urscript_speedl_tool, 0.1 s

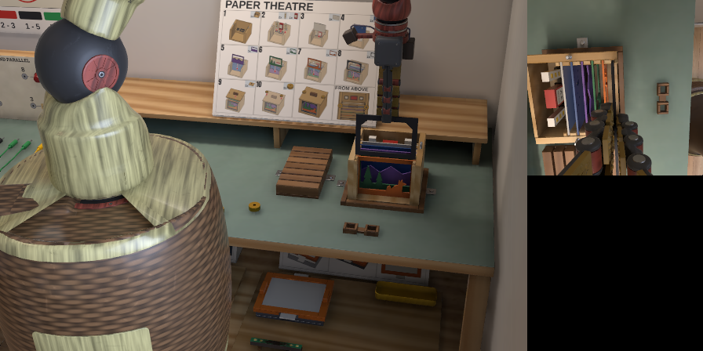R 224 679 1331, 0 100 0, -25 0 -97, 2. Base. Camera 1708, -3 52 85, 100 5 0

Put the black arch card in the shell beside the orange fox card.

speedl(in_tool([0.000, -0.004, 0.015, 0.00, 0.00, 0.00]), a=5)
rq_move(255)
set_base([0.000, 0.000, 0.00])
